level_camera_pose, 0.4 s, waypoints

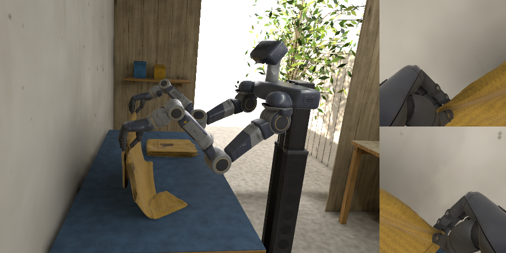R -299 375 1705, -35 93 -4, -93 -36 -12, 0, tips 16 36 125, 22 50 126, 5 52 126, -12 47 122, -28 49 110. L -221 376 1093, -36 93 -5, 93 36 11, 0, tips 15 -31 123, 21 -46 124, 3 -45 124, -12 -47 122, -27 -49 109. Base. Camera 1494, 2 25 97, 100 -7 0
R425594676465593496407464488000t500500500i500500500m500500500r500500500l500500500 L445594523464593495593536511000t500500500i500500500m500500500r500500500l500500500 B500500500

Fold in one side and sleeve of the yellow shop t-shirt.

R421581672456590494411456489000t503537481i497479490m500488494l501500500 L441581518456589494589545511000t504468486i497518491m502508495
